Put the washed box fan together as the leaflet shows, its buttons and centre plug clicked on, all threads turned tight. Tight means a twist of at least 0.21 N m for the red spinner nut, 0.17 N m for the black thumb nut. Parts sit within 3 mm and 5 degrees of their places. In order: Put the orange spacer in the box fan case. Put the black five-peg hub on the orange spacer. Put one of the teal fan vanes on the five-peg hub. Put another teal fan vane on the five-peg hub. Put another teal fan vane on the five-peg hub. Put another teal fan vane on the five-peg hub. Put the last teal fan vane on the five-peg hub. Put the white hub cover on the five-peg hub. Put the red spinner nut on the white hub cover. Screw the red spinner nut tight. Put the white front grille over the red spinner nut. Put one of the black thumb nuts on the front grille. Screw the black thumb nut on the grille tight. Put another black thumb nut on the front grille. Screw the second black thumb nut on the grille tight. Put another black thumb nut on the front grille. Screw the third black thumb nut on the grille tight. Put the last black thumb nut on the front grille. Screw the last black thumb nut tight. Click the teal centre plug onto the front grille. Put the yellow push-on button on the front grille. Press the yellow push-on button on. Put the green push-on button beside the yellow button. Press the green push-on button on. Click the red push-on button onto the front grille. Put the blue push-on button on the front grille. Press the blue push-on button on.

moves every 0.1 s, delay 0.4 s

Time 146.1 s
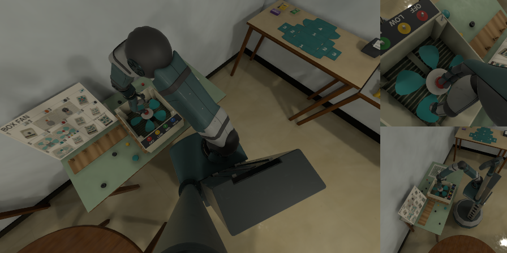C570 R428672346537580548451560437044t515517624i524576626m507577626e474552308

R496502498500443500500
R498509499500464500500
R499515500500490500500
R501513501500522500500
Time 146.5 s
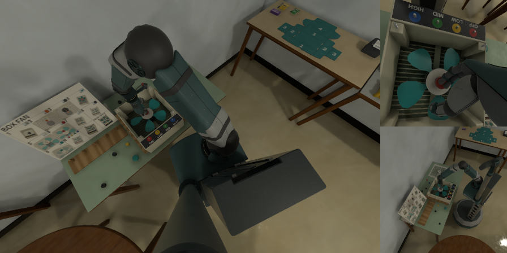C570 R424672347486580559518560422044t515517624i524576626m507577626e475550306

R503507502500547500500
R503506503500559500500i500505500m500504501
R504506503500562500500i500506500m499506501
R504505502501563501500i501507501
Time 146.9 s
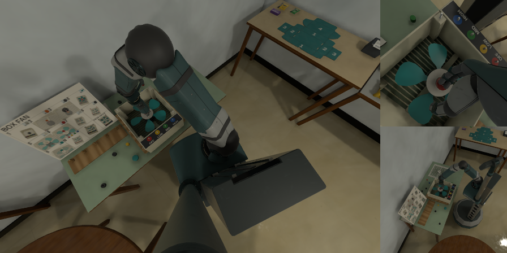C570 R421675345459580544555560442041t515517624i524574625m507574625e475550307

R505505501501563501500i501508501m499507502
R505506500500562501500m500507502
R505506499500562500500i501509501m500508502
R504506498500562500500m500508503
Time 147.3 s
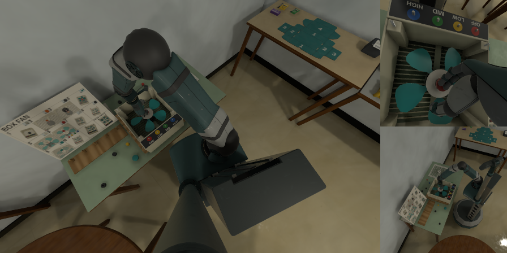C570 R425676346501580560500560420039t515518624i523572624m507572624e473552308

R504506498500562500500i501510501m500508503
R503506497500562500500m500509503
R502506497499562500500i501511501
R501506496499562499500m500509503
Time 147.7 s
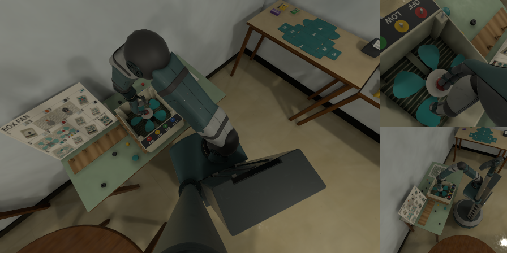C570 R428676345547580538438560450040t515518624i523573625m506574624e472554310

R500506496499558499500i501512501m500510503
R500507498499537499500
R501507499499515499500m500511503
Ri501513501
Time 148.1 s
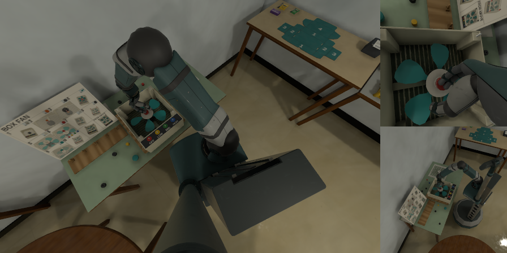C570 R429676341558581488421559517041t515518624i524574625m506574625e474554312

Rm500512503
R501507499499505499500i501514502
R500507498499525499500m500513502
R498507497498547499500i502515501
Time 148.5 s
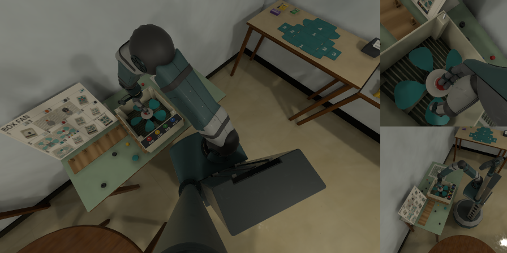C570 R428676339543581460441559555041t515518624i524574625m506574625e475553312

R497507497498559499500m500513502
R496508498498562499500i502516500
R496508499498562499500
R496508500498562499500i502516500
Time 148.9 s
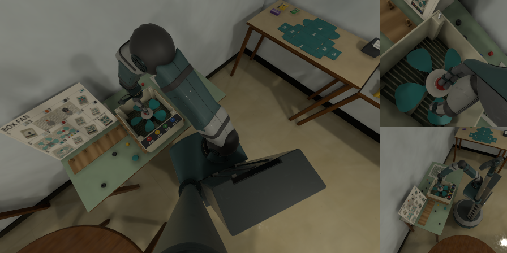C570 R427675339536581454449559563041t515518624i523573626m506575625e475552312

R496508501499563499500i503516500m500513503
R496508502499562499500i503517500
R497508503499562499500
R497508504499562499500
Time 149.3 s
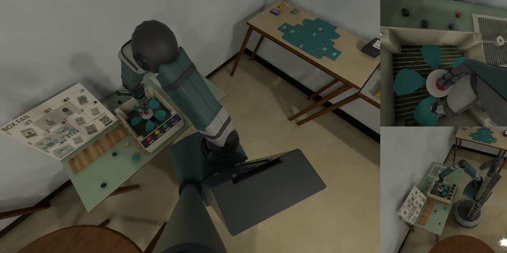C570 R423675338488580442513560579042t515518624i523574626m506575625e477550311

R499508504499562500500
R500507504500558500500
R500499503500538500500
R500492501500511500500m501512502
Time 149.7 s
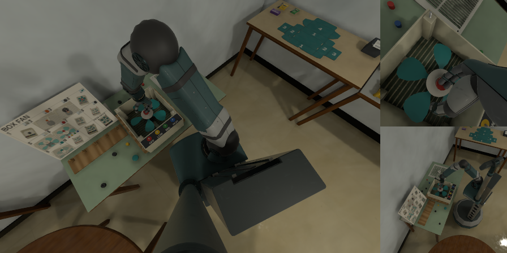C570 R420675340447580471570560539043t515518624i523575626m506576625e477549309

R500492498500479500500i502512499
R500496496500454500500i501505499m501500499
R501499495500442500500i499491500m500491498
R501500495500439500500i498487500m499489498
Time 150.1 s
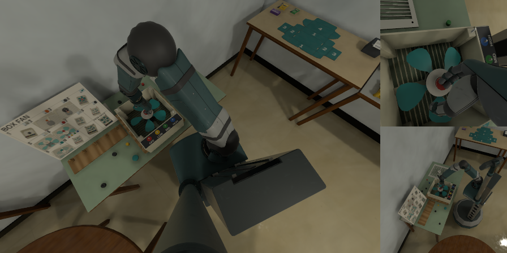C570 R420674343442580515577560480047t515518624i524580626m506580627e477549307

R503500496500439500500i498488500
R504500496500440500500i499493500
R504501497500440501500
R504501498500439501500
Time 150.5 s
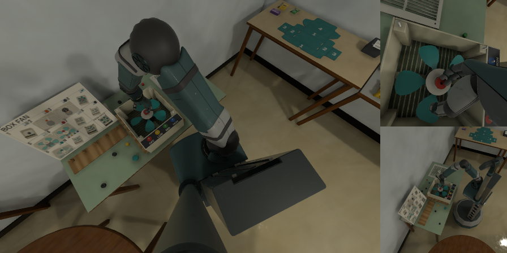C570 R420672340442580483577560522054t515517624i526589625m507585627e479547307

R505500500500439500500
R505500501500439500500
R506500501500439500500
R505500502500439500500
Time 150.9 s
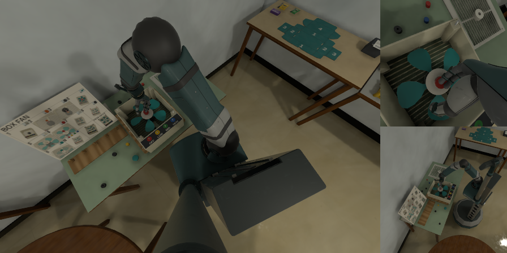C570 R423672337477580445531560573044t515517624i524577625m506577626e479548309

R504500503500440500500
R503500504500440500500
R502500505500440500500
R501500505500440500500
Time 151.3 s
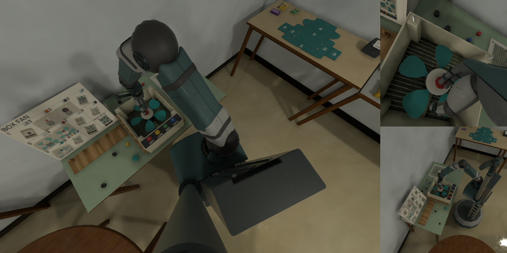C570 R427672338529580447462560570044t515518624i524576625m506577626e477551311

R500500505500439500500
R499500505500439500500
R498500505500439500500
R497500504500439500500
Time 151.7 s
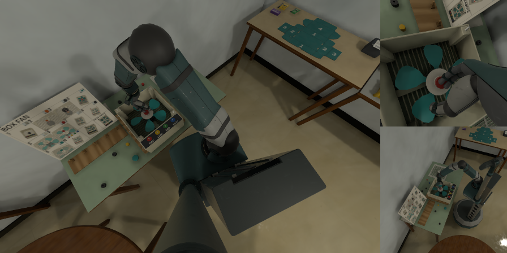C570 R429672341559580488422560516044t515518624i524576625m506577626e475552310

R496500503500439500500
R496500502500440500500
R496500501500440500500
R495500500500440500500
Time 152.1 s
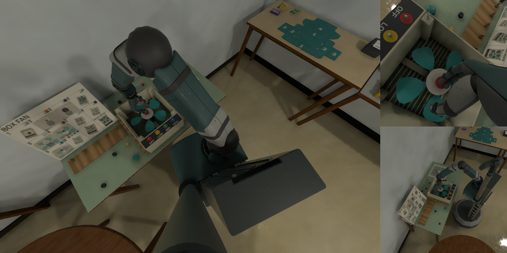C570 R429672345546580538438560449044t515518624i524576625m506577626e474552308

R495500499500439500500
R496502498500443500500
R497509499500464500500
R499516500500490500500
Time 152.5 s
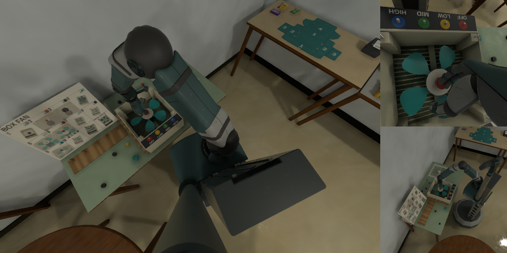C570 R425672347500580560500560420044t515518624i524576625m506577626e475550306

R501513501500522500500
R503507502500547500500
R503505503500560500500i500505501m501505501
R504505503500562500500i500506501
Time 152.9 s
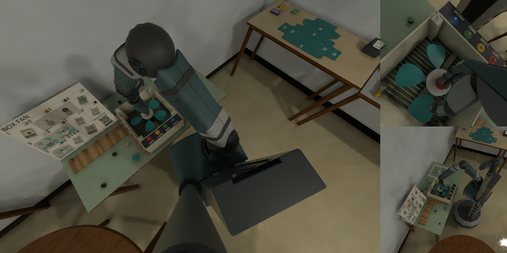C570 R421674346459580544554560442044t515518624i524576625m506577626e476549306

R505505502500562501500i500507501m501506502
R505505501500558501500i501508501m500507502
R504506501500537500500i501509500
R502506502500515500500m500507502
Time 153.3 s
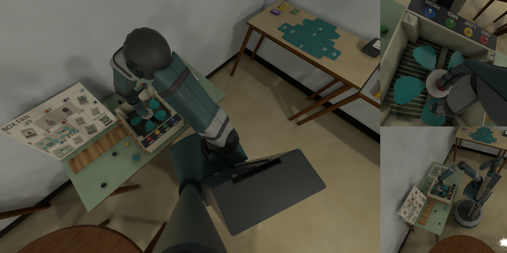C570 R424676346488580559517560422039t515518624i524572625m506572624e473552307

Ri501510501m500508503
Ri501510501
R502506502500505500500m500509503
R503506501500525500500i501511501
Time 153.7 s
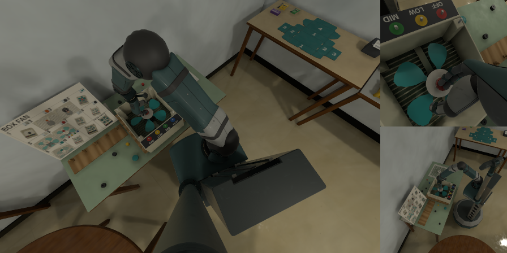C570 R427676346530580552460560431040t515518624i523572625m507573624e472554309

R504506499499547499500m500510502
R504507498499559499500
R503507497499562500500i501511501m500510502
R502507496500562500500m500510503
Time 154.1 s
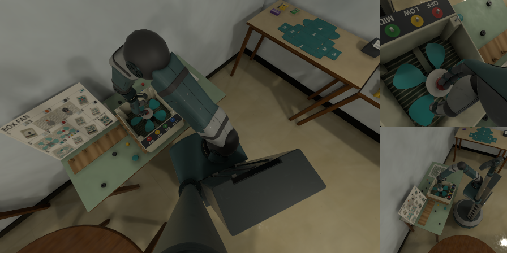C570 R427676346532580551456560433041t515518624i524574625m507574625e472553309

R501507496499562500500i501512501
R500507496499562499500
R499507496499563499500i501513501m499511503
R499507497499563499500
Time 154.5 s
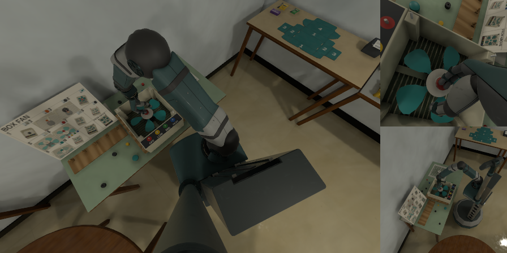C570 R429676343558580515422560481042t515518624i524574625m507575625e473554311

R498507497499562499500m499512503
R497507498499562499500i502514501
R497507498499562499500m499513502
R497507499498562499500
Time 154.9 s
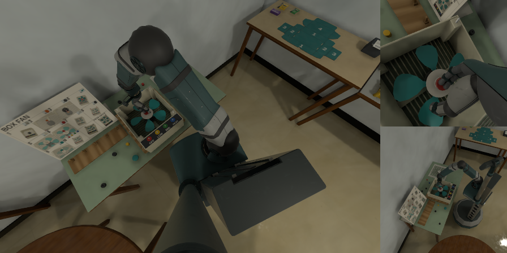C570 R428676339547581464436559549041t515518624i523574625m507574625e474553312

R496508500498562499500
R496508501498562499500i503514501
R497508502499562499500
R498508502499562499500m500512503
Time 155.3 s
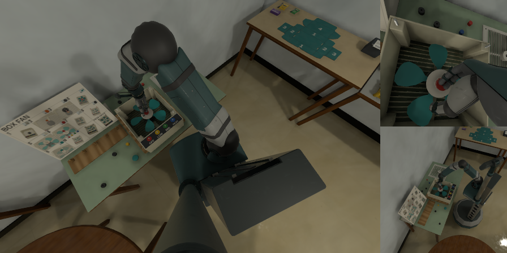C570 R424676338501580441496559580042t515518624i523575625m506575625e477551311

R498508503499562499500
R499508504499562499500
R499507504500558500500i503515500m500512502
R500499502500537500500
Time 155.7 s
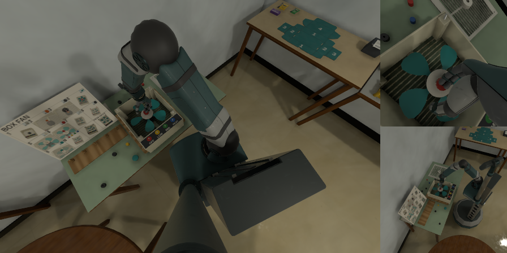C570 R421675339454580461559560553043t515518624i523575626m506576625e477549309

R500492500500511500500m501512502
R500492498500479500500i502511500m501508501
R500496496500454500500i500504500m500499500
R501499496500442500500i498490500m500491498
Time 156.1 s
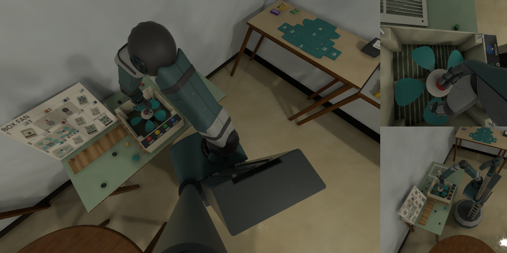C570 R420675343440580509579560488043t515518624i524576626m506577626e476549307

R501500496500440500500i498487500m500490498
R503500496500439501500i498489499m500492498
R504500496500439501500
R504500497500439500500
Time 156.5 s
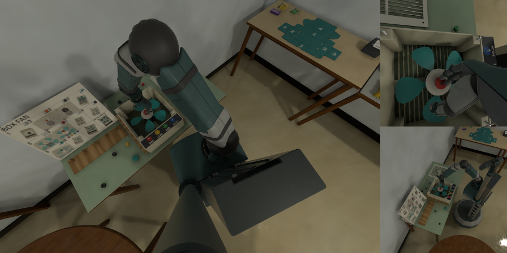C570 R420673342440580496580560505056t515517624i526590626m507587628e478548307

R504500498500439500500
R505501499500439500500
R505500500500439500500
R505500501500440500500
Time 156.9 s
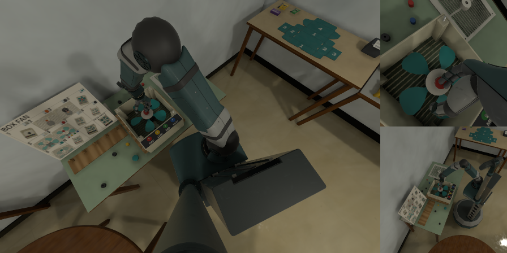C570 R422673338465580451546560565044t515517624i524577625m507577625e479548309

R505500502500440500500
R504500504500440500500
R504500504500439500500
R503500505500439500500
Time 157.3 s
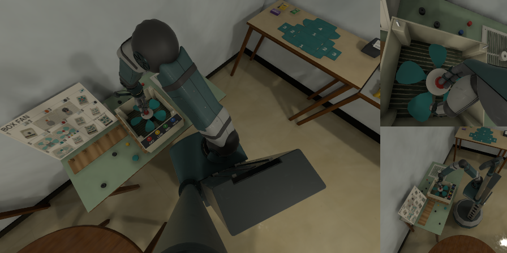C570 R426673337516580442479560577044t515517624i524576625m507576625e478550310

R501500505500439500500
R500500505500440500500
R499500505500440500500
R498500505500439500500
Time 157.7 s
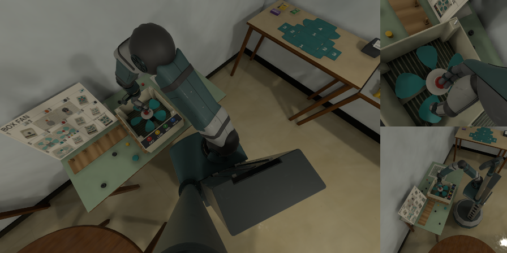C570 R429673340555580475427560532044t515517624i524576625m507576625e476552311

R497500504500439500500
R496500503500440500500
R495500502500440500500
R495500501500439500500
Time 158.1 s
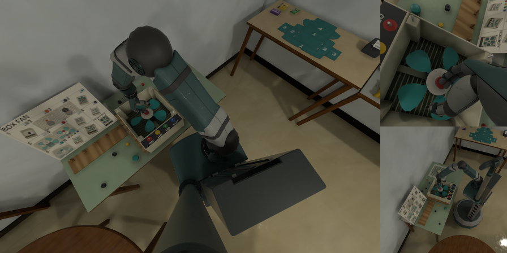C570 R429673344554580527429560464044t515517624i524576625m507576625e474552309

R495500500500439500500
R495500499500439500500
R496500498500444500500
R498500499500464500500
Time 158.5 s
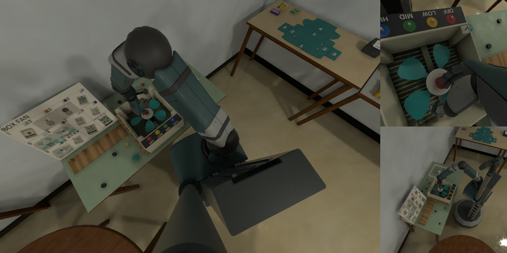C570 R426673347513580559483560422044t515517624i524576625m507576625e474551307

R499500500
R499500500500498500500
hold
R500501500
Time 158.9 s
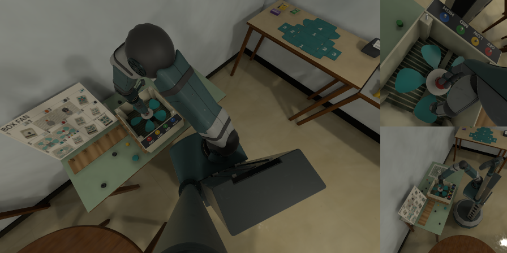C570 R422673346464580548548560436044t515517624i524576625m507576625e476549306

R501509500
R501516500500504500500
R502513501500525500500
R503506502500547500500m500502501
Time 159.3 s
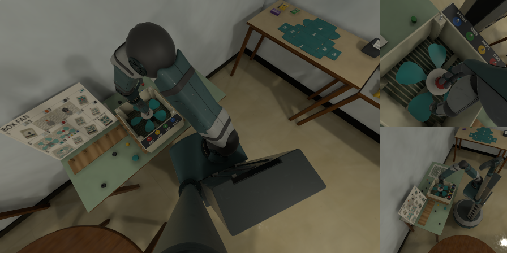C570 R421673345458580543556560443044t515517624i524576625m507576625e477549306

R503505503500558500500i501504501m500504501
R504505503500561500500i501505501m500505502
R505505502500562501500i501506501m500506502
R505505501500562501500i501507501m500507502
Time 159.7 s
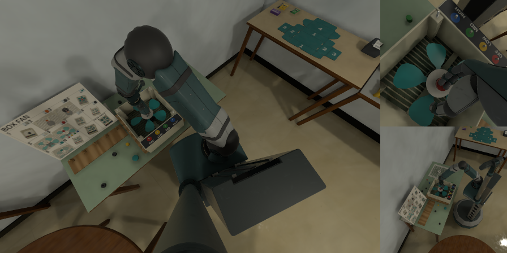C570 R422676346465580549547560435040t515517624i523573624m506573624e474551307

R505506500500561500500m500507502
R505506499500562500500i501508501m500508502
R505506498500562500500i501508502m499508503
R504506498500561500500i501509502
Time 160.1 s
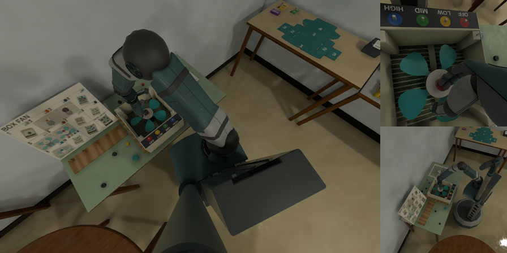C570 R426676346514580558482560422040t515518624i523573625m507573624e472553308

R503506497500561500500i501509502m499509503
R503506496499562500500i501510501
R501506496499562499500i501511500m500509502
R500507496499562499500i501512500m500509502
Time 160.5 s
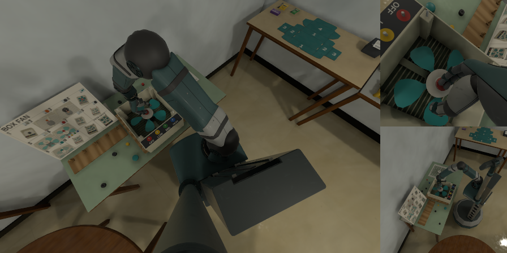C570 R428676344554580527428560465041t515518624i523573625m507574624e472554310

R499507496499562499500m500510502
R498506496499561499500i501513501
R497506497499562499500m500511503
R497506498499562499500i502514501m500512503
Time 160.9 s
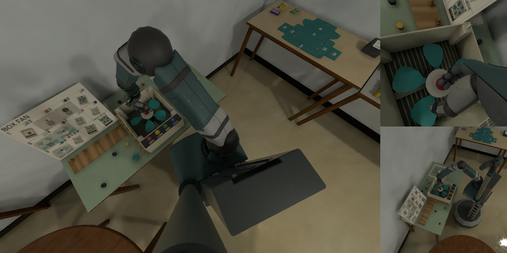C570 R428676340554581476427559534041t515518624i524573625m506574625e474554312

R496507499499562499500
R496507500499561499500
R496507501499561499500i502514500m501512502
R496507501499561499500m501513502
